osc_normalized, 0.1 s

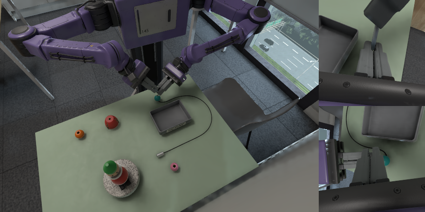R 435 -129 127, 32 58 -75, 39 -81 -45, 6. L 422 -101 77, 30 -84 -45, -94 -34 1, 6. Base. Camera 845 -249 672, -50 17 -85, 35 94 -2

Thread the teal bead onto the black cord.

[0.000, 0.000, 0.000, 0.000, 0.000, 0.000, 1.00, 0.000, 0.000, 0.000, 0.000, 0.000, 0.000, 0.99, 0.000, 0.000, 0.000]
